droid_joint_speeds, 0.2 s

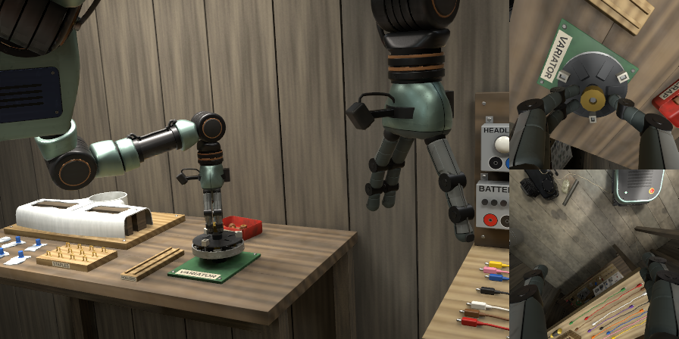R joints -30 130 108 -61 50 108, 447 -431 1121, 0 0 -100, 0 100 0, 126, tips 0 -75 146, 12 74 147, -12 74 147. L joints 9 22 93 22 -102 -113, 465 363 901, 0 0 -100, 40 91 0, 40, tips 0 29 145, 12 -28 147, -12 -28 147. Torso joints 836. Base. Camera 28 -982 1323, 37 91 -21, 92 -39 -7

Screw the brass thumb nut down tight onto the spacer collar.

[0.00, 0.00, 0.00, 0.00, 0.00, 0.00, 0.00, 0.000, 0.000, 0.000, 0.000, 0.000, 0.000, 0.000, 0.000, 0.000, -0.01, 0.00, 0.02, -0.01, -0.01, 2.05, 0.68, 0.000, 0.000, 0.000, 0.000, 0.000, 0.000, 0.000, 0.000, 0.000, 0.000, 0.000, 0.000, 0.00]
